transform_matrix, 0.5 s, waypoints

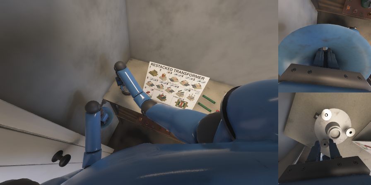R 602 -53 105, 0 0 -100, 6 -100 0, 29. L 400 146 53, 0 0 -100, -65 -76 0, 13. Base. Head -17 57. Camera 97 -21 798, 52 -16 -84, -30 -96 0
right matrix: 0.998 0.064 -0.002 0.602 0.064 -0.998 0.003 -0.053 -0.002 -0.003 -1.000 0.105; gripper: 0.029
left matrix: 0.757 -0.654 -0.001 0.400 -0.654 -0.757 -0.003 0.146 0.001 0.003 -1.000 0.053; gripper: 0.013
base: 0.000 0.000 0.000
head: -0.301 0.999

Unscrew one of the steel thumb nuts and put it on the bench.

right matrix: 0.700 -0.714 0.000 0.602 -0.714 -0.700 0.004 -0.053 -0.003 -0.003 -1.000 0.105
left matrix: 0.757 -0.654 -0.001 0.400 -0.654 -0.757 -0.003 0.146 0.001 0.003 -1.000 0.054; gripper: 0.018
